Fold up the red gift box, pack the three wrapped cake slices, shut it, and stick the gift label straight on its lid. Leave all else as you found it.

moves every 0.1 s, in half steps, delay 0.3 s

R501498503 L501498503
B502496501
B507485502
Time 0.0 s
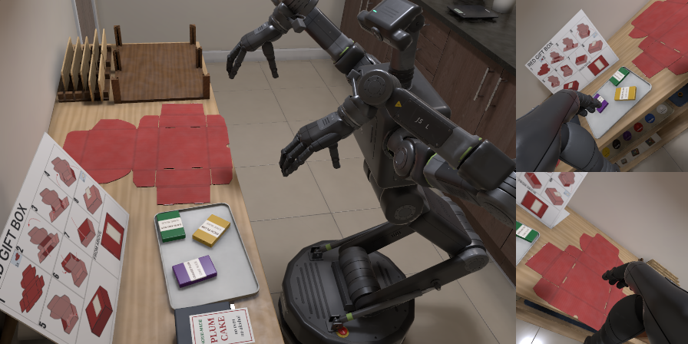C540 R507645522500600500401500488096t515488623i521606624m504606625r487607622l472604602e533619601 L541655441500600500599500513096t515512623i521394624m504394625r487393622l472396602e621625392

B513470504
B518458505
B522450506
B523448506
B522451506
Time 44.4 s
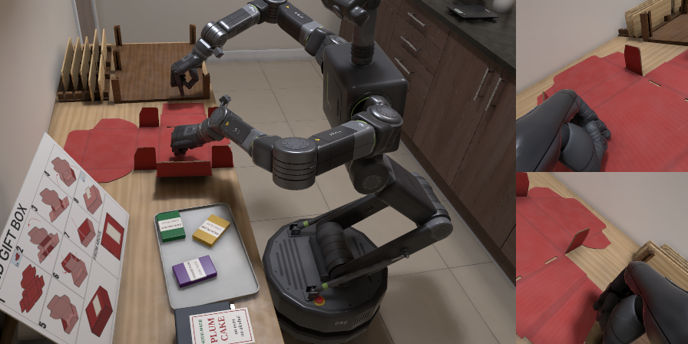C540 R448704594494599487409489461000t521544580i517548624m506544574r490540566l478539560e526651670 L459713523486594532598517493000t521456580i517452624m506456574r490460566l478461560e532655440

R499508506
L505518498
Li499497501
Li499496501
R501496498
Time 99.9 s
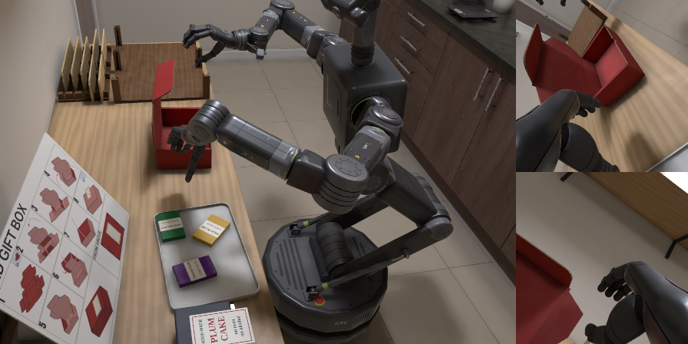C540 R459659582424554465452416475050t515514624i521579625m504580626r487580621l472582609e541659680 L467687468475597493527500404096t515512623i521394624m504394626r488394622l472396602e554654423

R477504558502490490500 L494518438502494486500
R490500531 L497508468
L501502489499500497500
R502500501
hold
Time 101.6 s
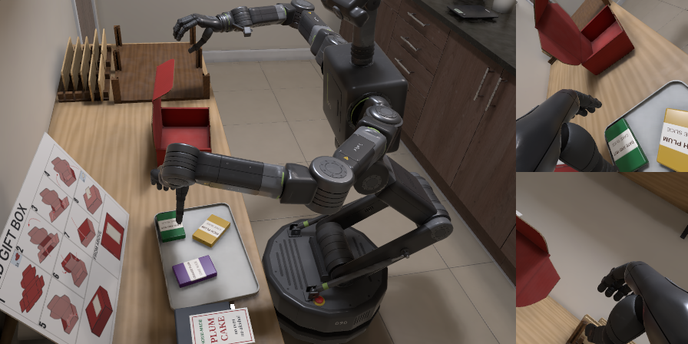C540 R451662602435564459446423466050t515514624i521579625m504580626r487580621l472582609e551661684 L464697446492600497533500406096t515512623i521394624m504394626r488393622l472396602e549657426

L504538495
L505522494
L507510490
L506502487
L507500486
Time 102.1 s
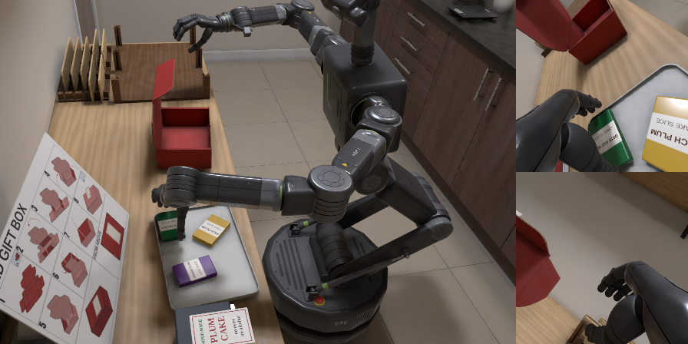C540 R451662602435564459446423466050t515514624i521579625m504580626r487580621l472582609e551661684 L465709445492600497534500406096t515512623i521394624m504394626r488393622l472396602e550662425

L506502487
L505504489
L503504493
L504504495
L504502497
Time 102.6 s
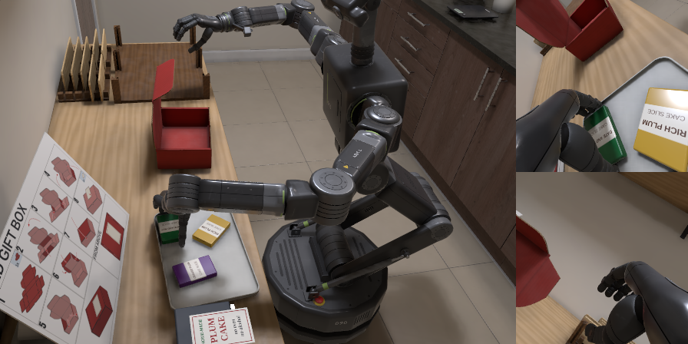C540 R451662602435564459446423466050t515514624i521579625m504580626r487580621l472582609e551661684 L466710442492600497534500406096t515512623i521394624m504393626r488393622l472396602e551663424

hold
hold
hold
Lt500490501m500506499r500506500l500504502
Lt500485501m500512499r500511500l500508504
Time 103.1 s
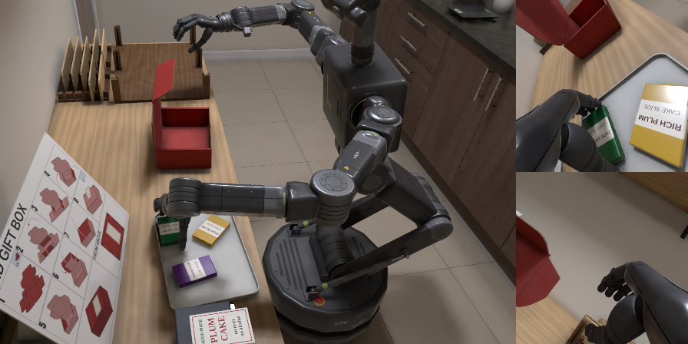C540 R451662602435564459446423466050t515514624i521579625m504580626r487580621l472582609e551661684 L466711441492600497534500406096t515512623i521394624m504393626r488393622l472396602e551663424

Lm500512500r500512500l500508504
Lt500494500m500506500r500510500
Lt499495501i500503501m500501501r500501500l500499500
Lt498489502i500506502m500503501r500502501l500498499
Lt498483501i500508502m501505500
Lt499484501m501505500
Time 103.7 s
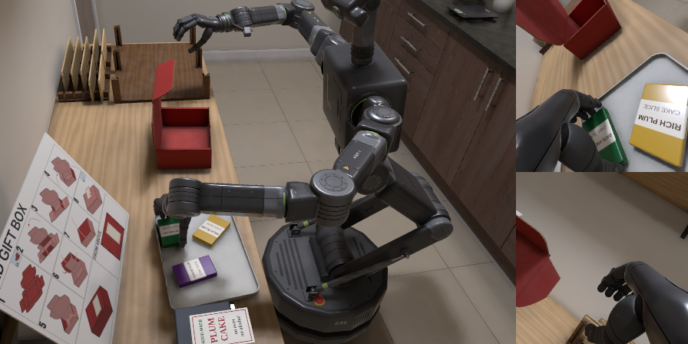C540 R451662602435564459446423466050t515514624i521579625m504580626r487580621l472582609e551661684 L466711441492600497534500406090t516502624i521394624m504401625r487402621l472404607e551663424

L502486501m501507500l500499500
L502464501e499482502
L502438510500496500500e504470500
L504418524500492500500r501502500e510466498
L508420548500482500500e517468492
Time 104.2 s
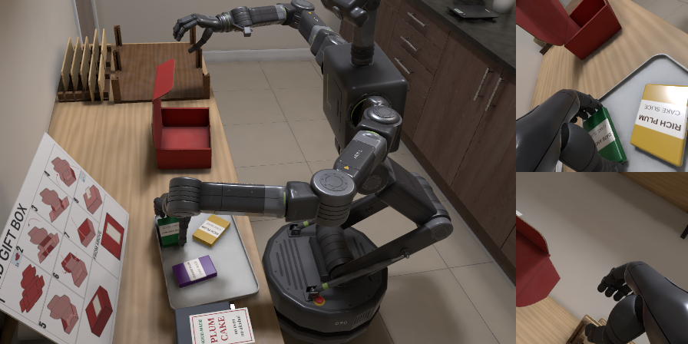C540 R451662602435564459445423466050t515514624i521579625m504580626r487580621l472582609e551661684 L466710441492600497534500406086t515500625i521399625m504399625r487401622l473404606e551663424

L511428574500472500500e525470490
L512444596500464500500e524472491
L509454604502462501500e510474498
L504466608502462501500e497474505
L499478610501462498500e484468515
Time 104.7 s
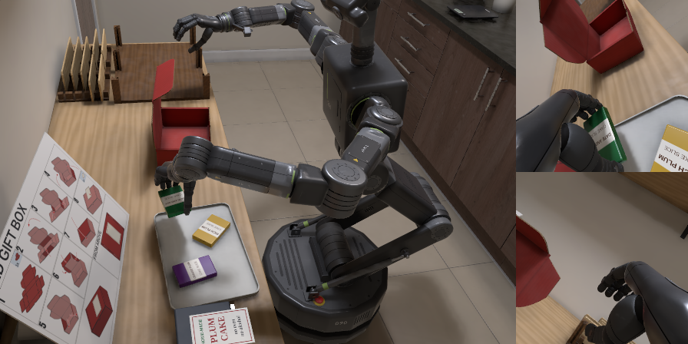C540 R451662602435564459446423466050t515514624i521579625m504580626r487580621l472582609e551661684 L467692453493600495548499412086t515500625i521399625m504399625r488401621l473403606e554655423

L495486613500462500500e468464525
L493492614502462501500e460464532
L493498614502462501500e451462543
L491496613502460501500e444458553
L491498613502460501500e439458564
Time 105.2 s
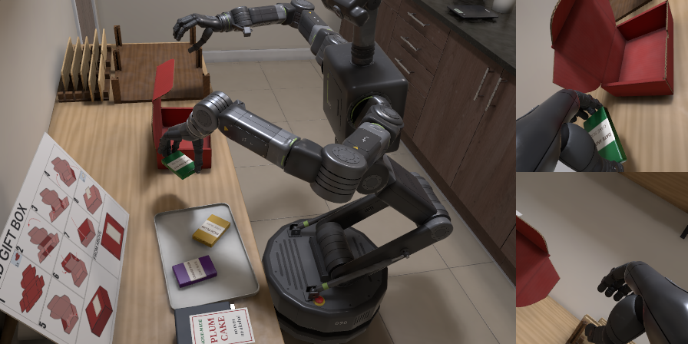C540 R451662602435564459445423466050t515514624i521579625m504580626r487580621l472582609e551660684 L467686480495600493575499433086t515500625i521399625m504399625r488401621l473403606e553647425

L491496613502462501500e438456575
L491498613500462500500
L491498613500460500500
L490498610502462501500
L491500608502462501500e447470617
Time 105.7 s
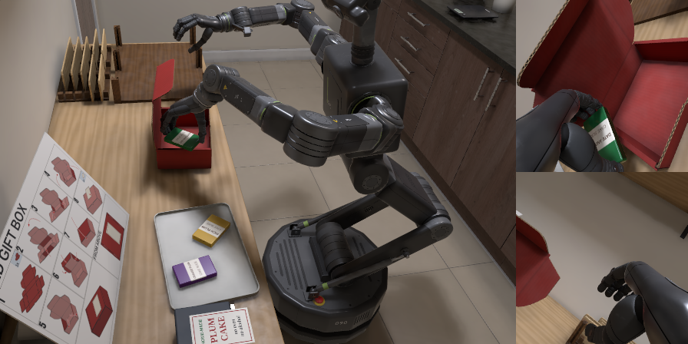C540 R451662602435564459445423466050t515514624i521579625m504580626r487580621l472582609e551660684 L464686510497600492592500462086t515500625i521399625m504399625r488401621l473403606e538636439

L490504606500462500500
L488508605499464502500t498486501i500505502r500503501
L490514592500468500500
L489512574502474501500
L493506548502482501500
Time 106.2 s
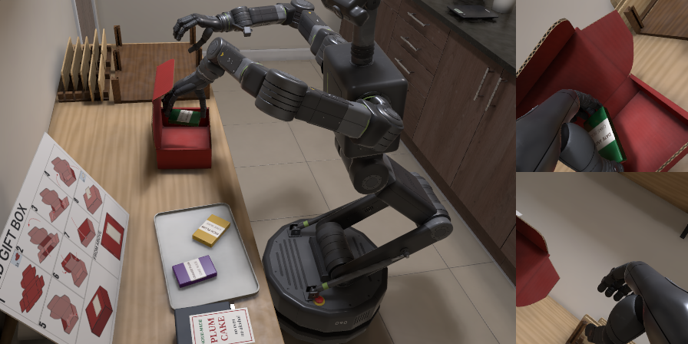C540 R451662603435564459445423466050t515514624i521579625m504580626r487580621l472582609e551661684 L460687541500600491600499499086t515500625i521398625m504399625r488401621l473403606e521629474

L499502522
L503498504r500501500
L504498497499500502500
hold
Lt501486500i499505501m499507500
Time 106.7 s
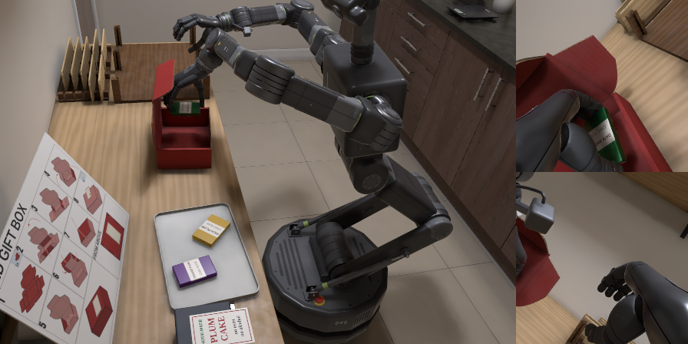C540 R451662603435564459445423466050t515514624i521579625m504580626r487580621l472582609e551660684 L458690553502600492599499512086t514500625i521399626m504399625r488402622l473403606e517631488

hold
hold
L502496496
L503496495e504492500
hold
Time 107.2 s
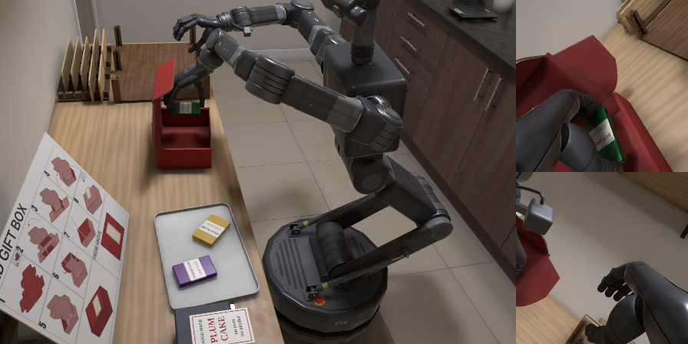C540 R451662602435564459445423466050t515514624i521579625m504580626r487580621l472582609e551660684 L458690553501600491599500512086t515500624i521399625m503399625r488401622l473403606e517630488

hold
hold
hold
L500532500
L496566503500502500500
L498588504
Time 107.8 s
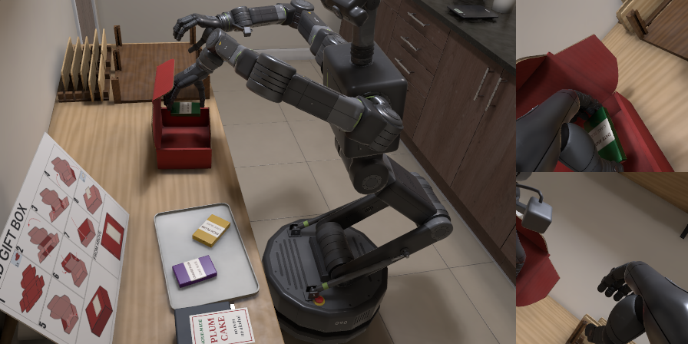C540 R451662602435564459446423466050t515514624i521579625m504580626r487580621l472582609e551661684 L458690552501600491599500512086t515500624i521399625m503399625r488401622l473403606e518629488

L500582500t499486501i501505502m501508501r500502500e485540508
L503566499e489530508
L504546497e493522506
L504524497
hold
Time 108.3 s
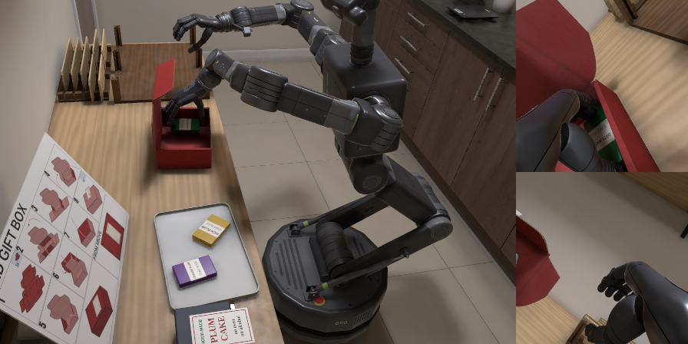C540 R451662602435564459445423466050t515514624i521579625m504580626r487580621l472582609e551661684 L457707553501600491599500511086t515500624i521398625m504399625r488402622l473403606e515637489

hold
Li499505501r500503501
hold
Lt500493501i500502501m500504500r500501500
L503498499t500499500i501500500m500499500r500499500
Lt500501500i500499500l500499500
L501496498t500501500i500498499m500498500r500498500l500498499
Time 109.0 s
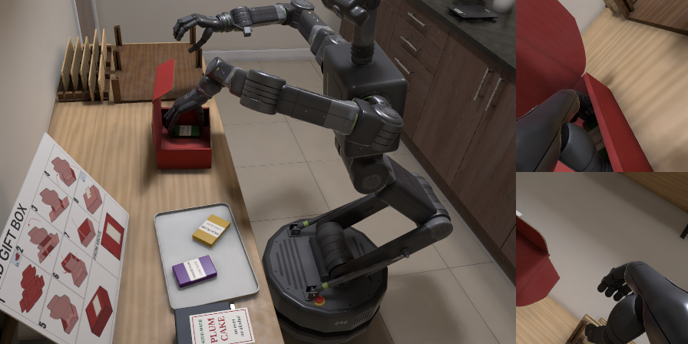C540 R451662603435564459445423466050t515514624i521579625m504580626r487580621l472582609e551660684 L457711553500600491599501511086t515500625i521399626m504399625r488402622l473403606e514640490

L504486497501500498500t500502500i500498499m500498500r500497500l500498499
L504466497t500502500m500497500r500497500l500497499
L505440498t500510498i500496499m500497500r500493500l499495497
L505414498l499495497e515460496
L508404484500496500500t500507499e519450492
L511412459500490500500m500499500l500499500
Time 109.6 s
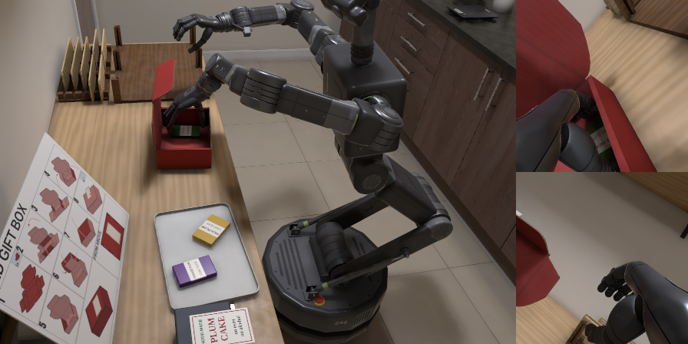C540 R451662602435564459445423466050t515514624i521579625m504580626r487580621l472582609e551661684 L457707553501600491599500511091t515504624i521400626m504396625r487398621l473401605e514639490

L514434429500484500500
L514464405500478500500l501500500
L516484392500474500500l500499499e525480432
L516490390500472500500
L517490389500472500500
